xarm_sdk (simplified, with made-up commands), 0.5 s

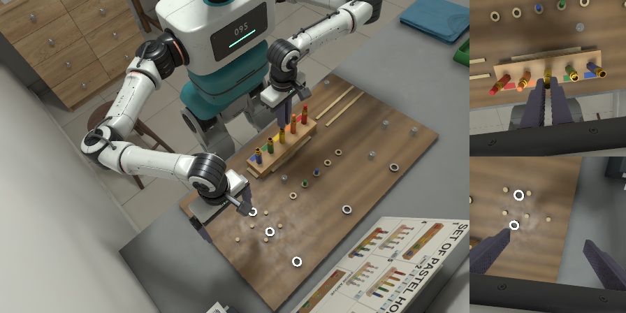R 494 -358 175, 0 0 -100, 6 -100 0, 128. L 362 -36 175, 0 0 -100, 6 -100 0, 10. Base. Camera 809 -448 970, -48 24 -84, 62 77 -14
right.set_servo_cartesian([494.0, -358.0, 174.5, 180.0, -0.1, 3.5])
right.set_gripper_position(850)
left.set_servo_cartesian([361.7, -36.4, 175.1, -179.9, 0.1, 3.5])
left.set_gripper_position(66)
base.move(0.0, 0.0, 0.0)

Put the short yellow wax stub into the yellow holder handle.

right.set_servo_cartesian([494.3, -357.9, 174.6, 180.0, -0.1, 3.5])
left.set_servo_cartesian([356.0, -36.2, 169.9, -180.0, 0.1, 3.5])
left.set_gripper_position(53)
